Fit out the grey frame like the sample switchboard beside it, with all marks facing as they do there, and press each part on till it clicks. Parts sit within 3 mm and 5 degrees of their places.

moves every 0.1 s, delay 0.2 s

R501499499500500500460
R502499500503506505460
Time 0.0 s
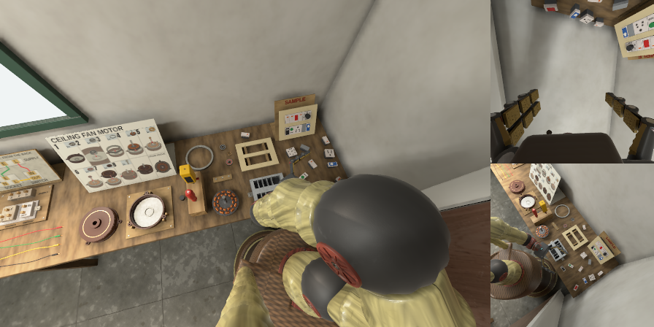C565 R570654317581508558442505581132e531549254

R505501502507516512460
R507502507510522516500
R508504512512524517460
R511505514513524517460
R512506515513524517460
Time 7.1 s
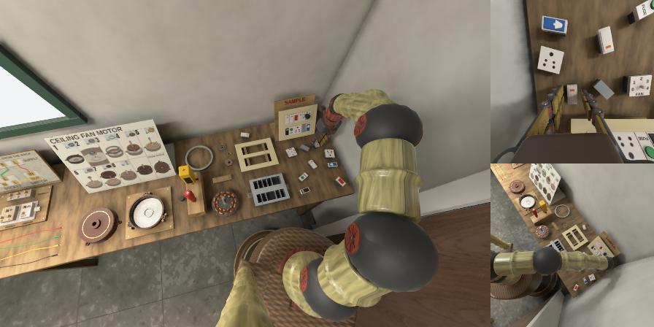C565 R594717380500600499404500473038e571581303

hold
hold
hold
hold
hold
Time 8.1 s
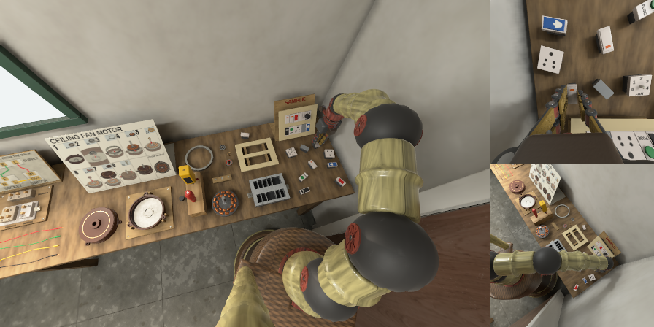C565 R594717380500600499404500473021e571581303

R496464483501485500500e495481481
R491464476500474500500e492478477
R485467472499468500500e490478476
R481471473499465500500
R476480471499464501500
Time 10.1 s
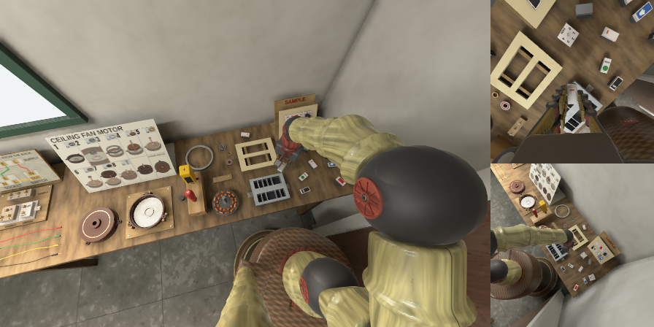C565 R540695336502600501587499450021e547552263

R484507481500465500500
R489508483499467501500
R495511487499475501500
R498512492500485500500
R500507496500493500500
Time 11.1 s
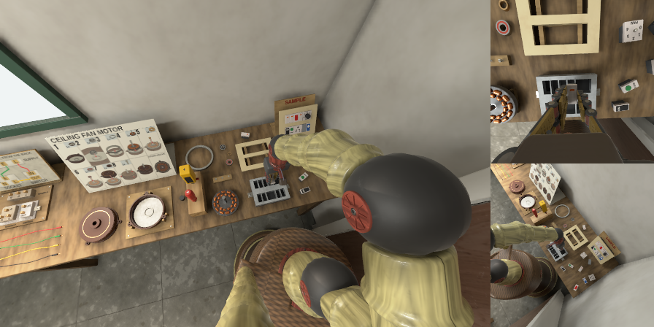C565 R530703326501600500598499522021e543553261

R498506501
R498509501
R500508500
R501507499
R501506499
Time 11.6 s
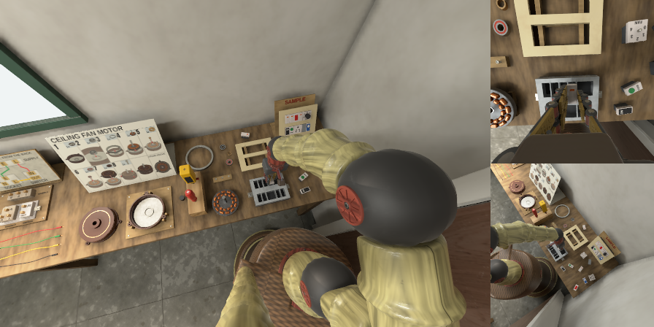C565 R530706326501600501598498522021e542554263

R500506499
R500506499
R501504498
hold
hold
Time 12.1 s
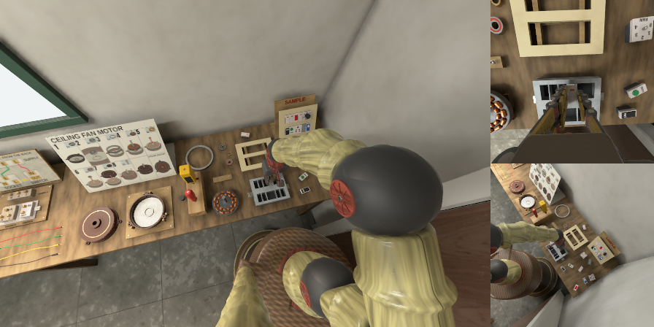C565 R530709327501600501598498522021e542556266

R501508498
R501513498
R501515498
R500518498
R500520498
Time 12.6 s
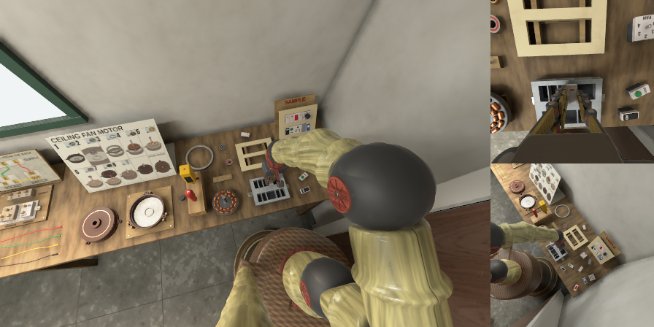C565 R530712327501600501598499522021e541557268

R501517498
hold
R501516498
R500511498
R500505498
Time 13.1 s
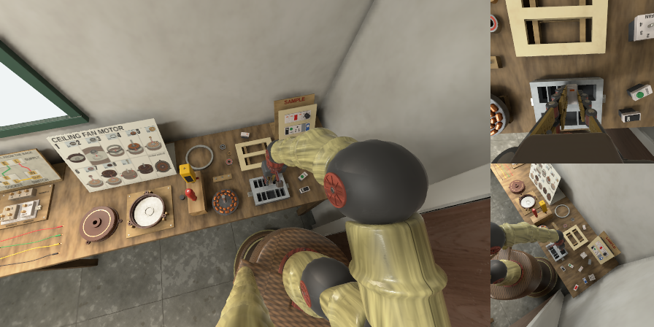C565 R529713329501600501598498522021e541558271

R501501498
R500497498
hold
hold
R500497498500500500510
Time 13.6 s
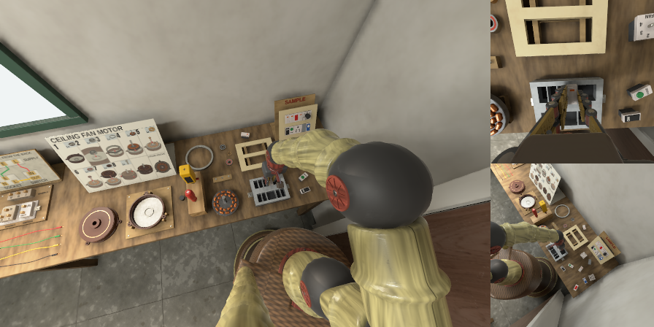C565 R530713327501600501598498522021e541557268

R500497498500500500509
hold
hold
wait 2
R502496499500500500531
R505487499
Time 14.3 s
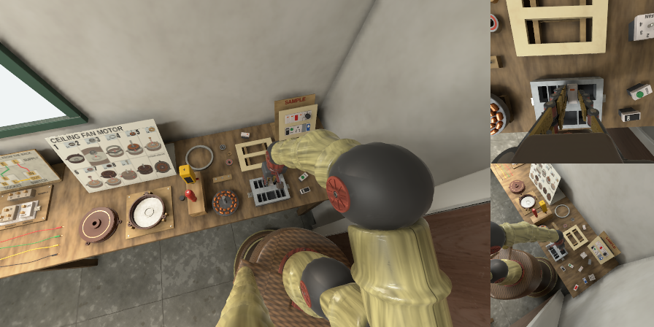C565 R530712326501600501598498522030e541557267

R511477497500499501500
R524473493500498501500
R539474489499497500500
R550478487499496500500
R556484486499496500500
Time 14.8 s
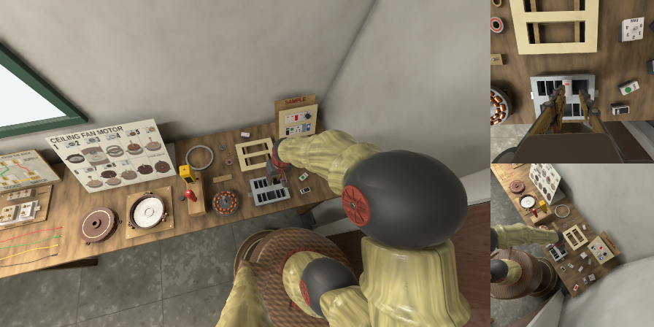C565 R535705325500600502597499523031e545552261

R555490486499496499500
R550495487499496499500
R541502489499496499500
R532509491
R519514494500499498500
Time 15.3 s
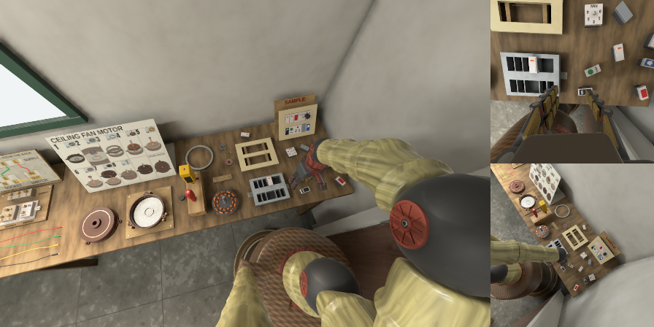C565 R562697319499600501595501531061e553548253

R508514498
R502509498500499499500
hold
hold
hold
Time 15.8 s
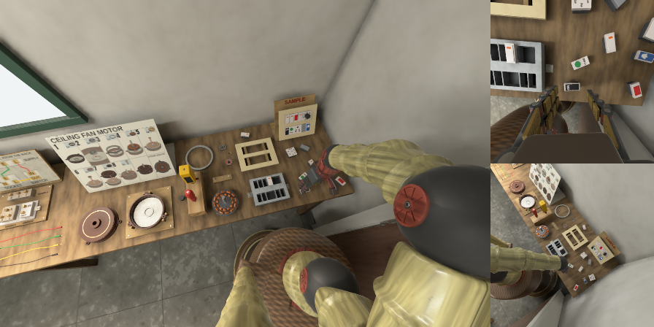C565 R571704316500600500594500533061e556550256

R501508500
R500518500500501500500
R500523500
R500521500500500500493
R500517498
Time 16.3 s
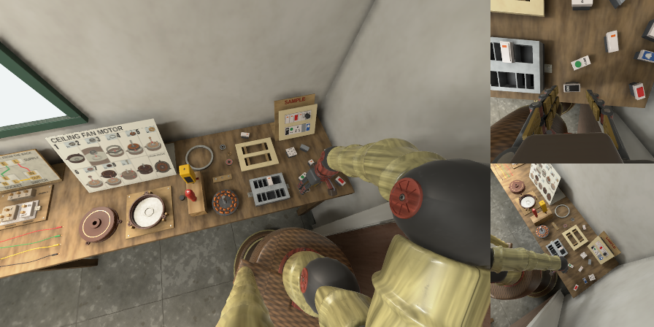C565 R571708317500600500594500533061e557552260

R500512498501500500474
R501506498
hold
hold
hold
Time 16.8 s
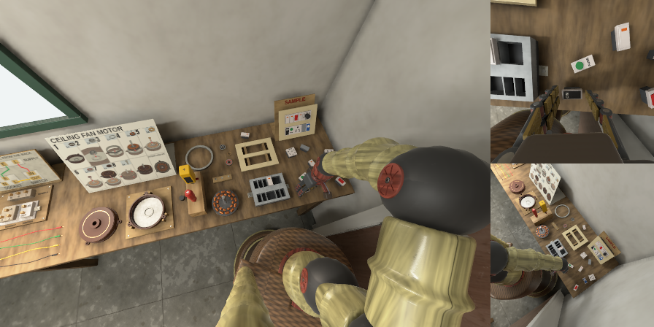C565 R571717316500600500594500533056e558557266

hold
hold
hold
hold
hold
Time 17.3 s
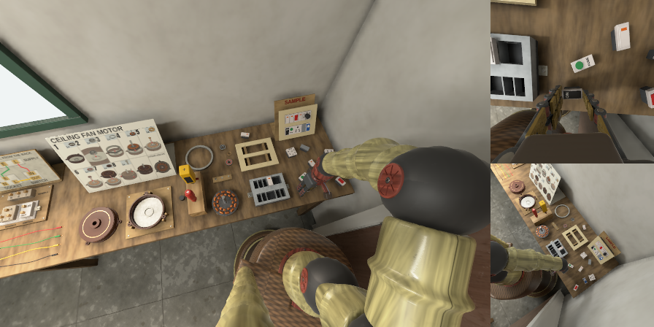C565 R571717316500600500594500533044e558557266

hold
hold
R499486499
R496473499500502500500
R488464497500510500500
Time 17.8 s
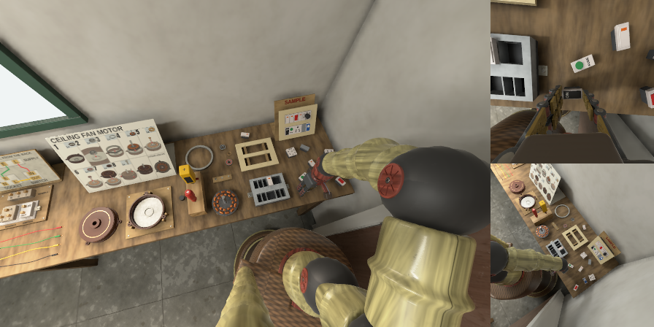C565 R571716316500600500594500533044e558557266

R478463494499518500500
R470468493500526501500
R464477493500532501500
R461484492500534502500
R459488492500534502500
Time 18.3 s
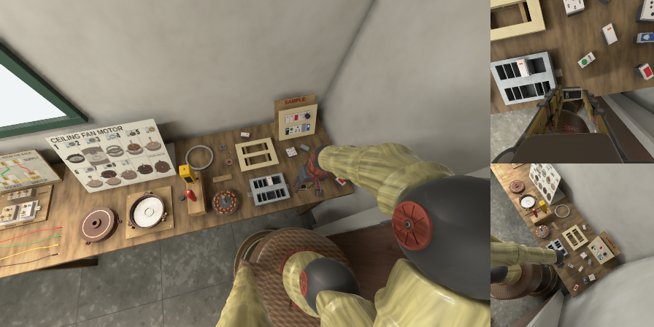C565 R562700315501600501600499508044e552548252

R458492491499534502500
R458495490499535502500
R460497491500535502500
R461498492500535502500
R463501492500534502500
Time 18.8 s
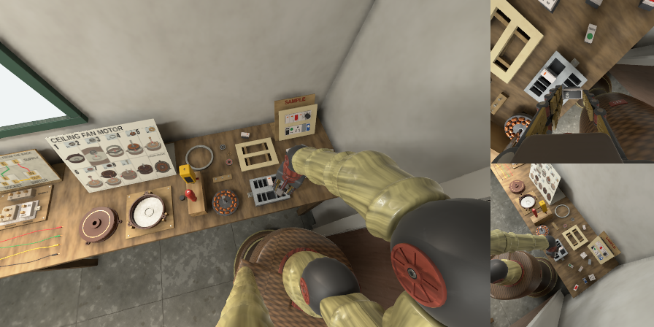C565 R538695310500600500581500441044e548544246

R466504493500533502500
R471509494500532502500
R477514494500528502500
R486516496500517502500
R494515497
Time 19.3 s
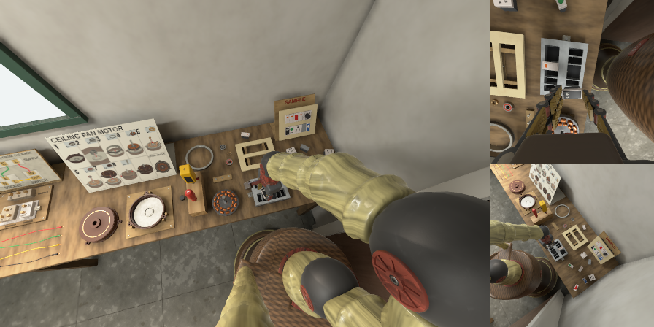C565 R520698308499600501532501405044e543545248

R499509498
hold
hold
hold
R499502499500501499500
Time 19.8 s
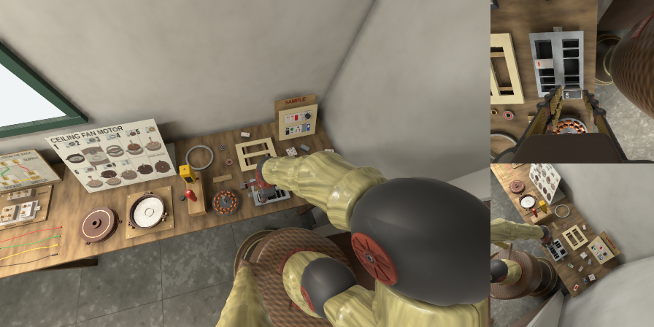C565 R517703307498600501522501403044e541547252

R499506500499501499500
R499508500499501499500
R500508499
R501507498
R501506499
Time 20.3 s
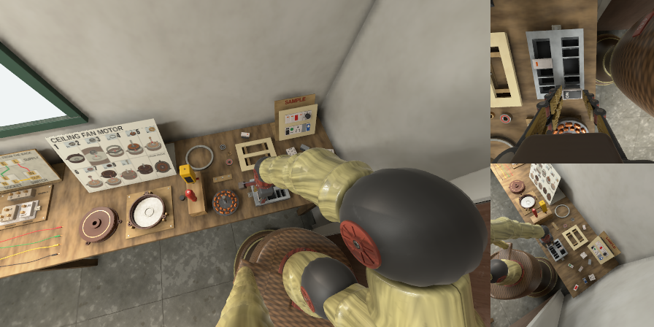C565 R517706307499600500521500402044e539549255

R501506499
R500507499
R500504499
hold
hold
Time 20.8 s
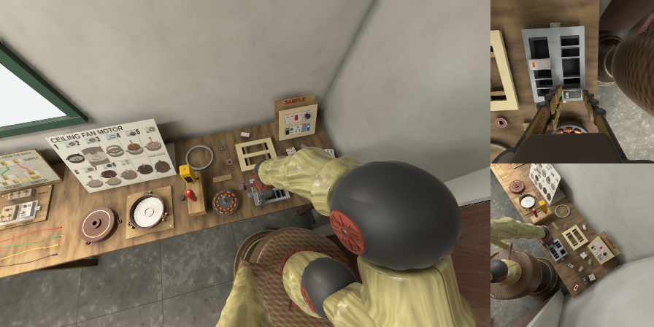C565 R517710307500600500521500402044e538551258

hold
R500505499
R500510499
R500514499
R500516499
R500516499
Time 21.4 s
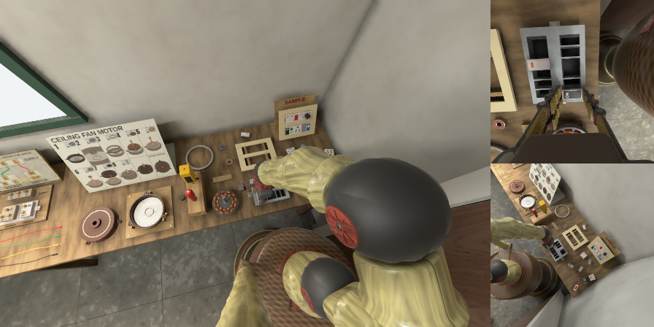C565 R517712308500600500521500402044e537552260

R500517499
R500517499
R500515499
R500510499
R500504499
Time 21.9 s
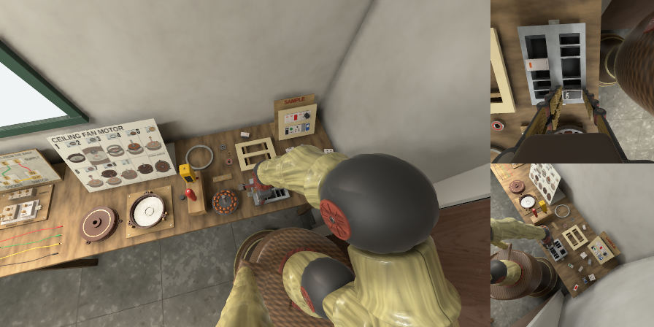C565 R516714309500600500521500402044e536553263

R500500499
R500497499
R500496499
hold
hold
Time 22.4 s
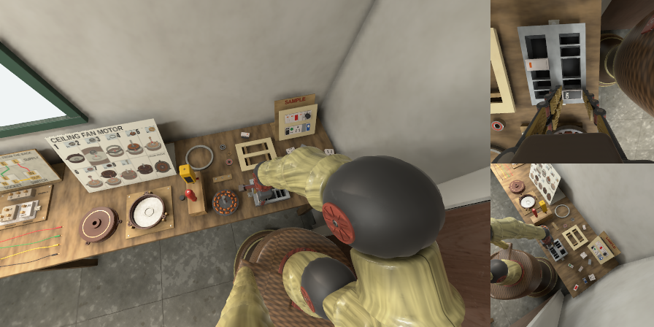C565 R517713307500600500521500402044e537553260

R500496499500500501510
R500496499500500501509
hold
hold
hold
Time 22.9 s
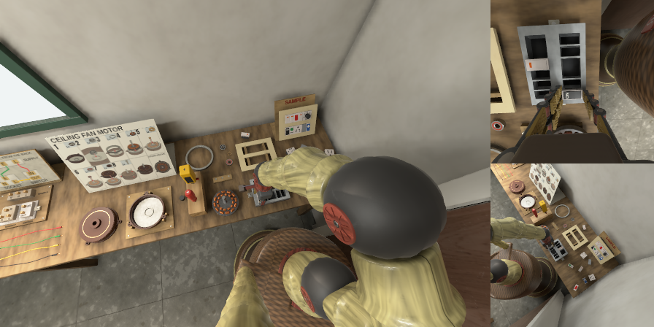C565 R517713307499600500521500402044e537552260

hold
R503493501500500500507
R506481505
R512473514500499500500
R522473527
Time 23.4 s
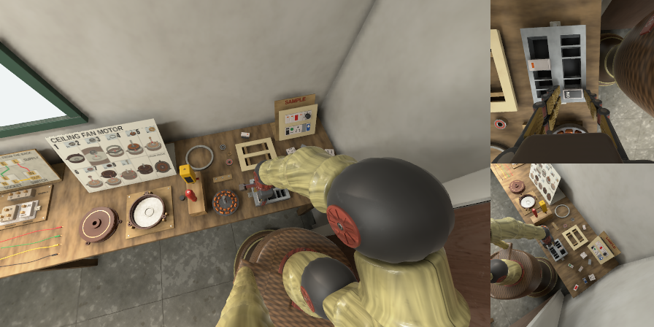C565 R518710308499600500521500402053e538552259

R530476540500498499500
R535482547500497499500
R537486550
R538489551500498499500
R539491551500497499500
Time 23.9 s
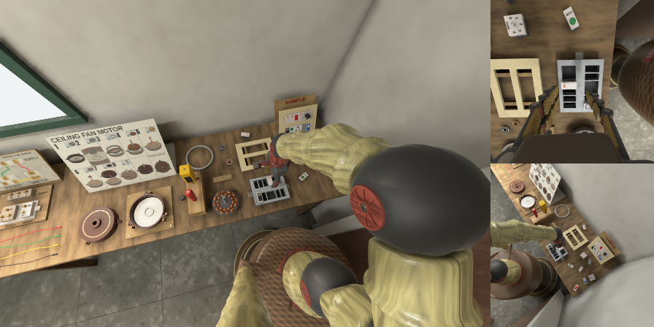C565 R531698327499600500524500403061e543548261

R539494551501497499500
R537496550501498499500
R535499546501498498500
R531505540501497498500
R524511531
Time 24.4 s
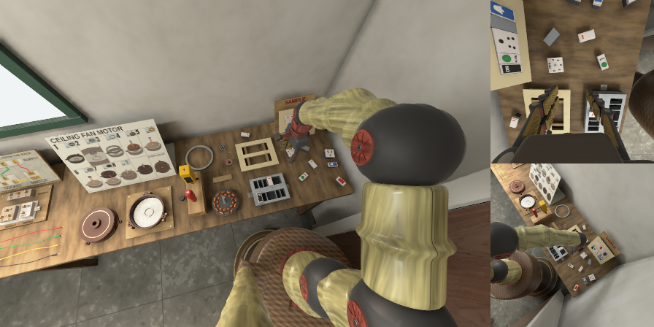C565 R552695355499600499528499404061e550552278

R516515520
R508516509502499500500
R503513502
Re499511504
R500500499
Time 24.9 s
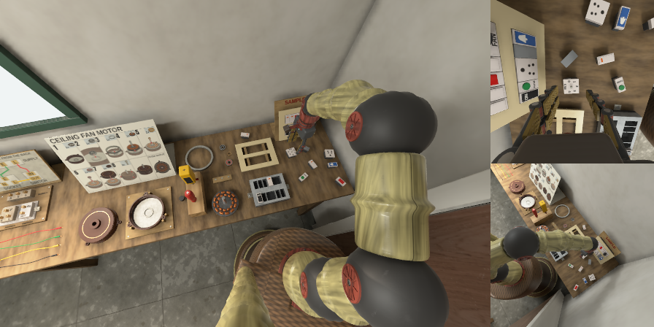C565 R561702366499600500531500405061e554560290

hold
hold
R500509500
R500519500499500500500
R500524500
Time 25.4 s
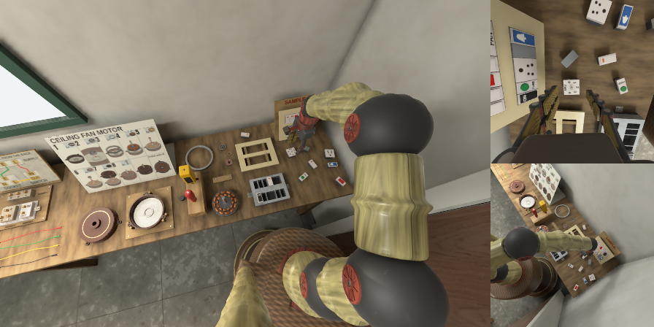C565 R561703367500600501531501405061e554562291

R500521501500501499492
R500517499
R500512497501500500473
R500505498
hold
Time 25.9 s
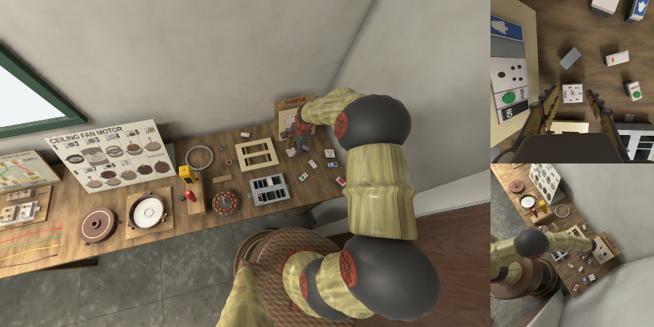C565 R561715367501600499531499405061e554568297

R501499499
hold
hold
R500498499
hold
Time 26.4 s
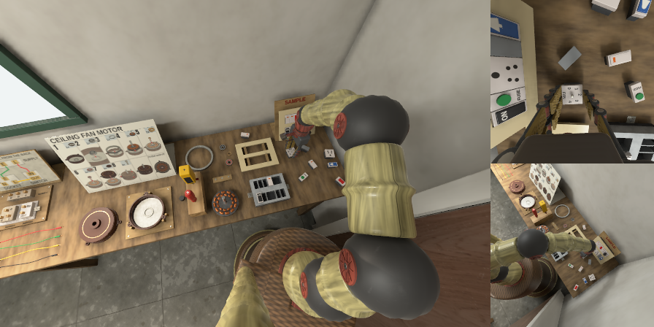C565 R561717367500600500531500405045e555569297

hold
hold
hold
hold
R500485498
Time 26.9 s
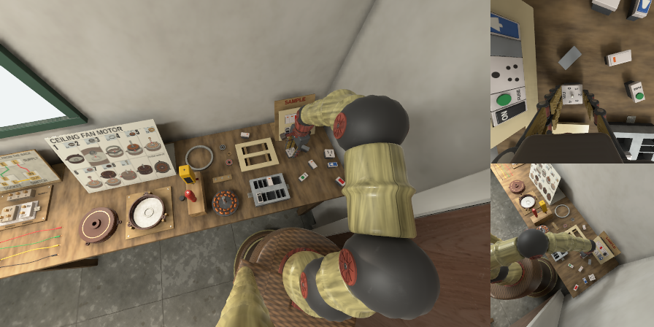C565 R560717367500600500531500405044e555569297

R499473496500498500500
R497466492500488500500
R494468486500476500500
R492473484500468500500
R492480483499465500500
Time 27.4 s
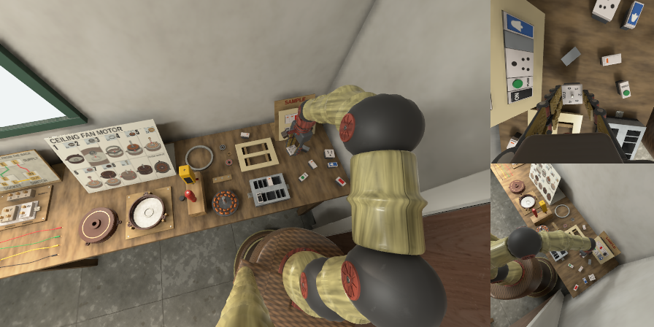C565 R559706365500600500543500410044e554563292

R492485483499464500500
R491488482499463500500
R490490481499463500500
R490492480500463500500
R491493480500463500500
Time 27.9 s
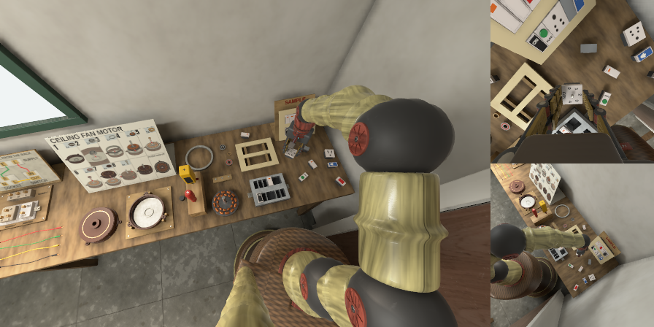C565 R554697356501600500590499457044e551555282

R491494480500463500500
R490495481499463500500
R490496481499463500500
R491497481499463500500
R491498481500464500500
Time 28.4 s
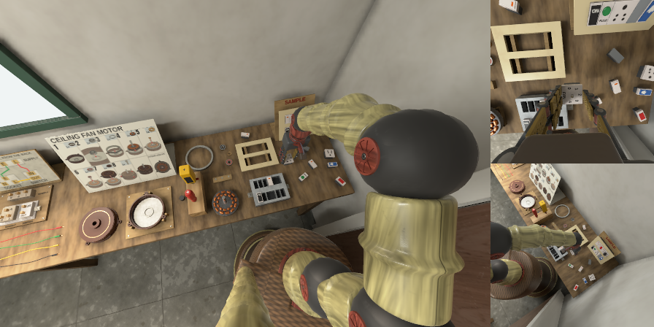C565 R549695347501600501598499519044e549550274

R491498482500464500500
R491499482500463500500
R491499483500463500500
R492501483499463500500
R493502484499463500500
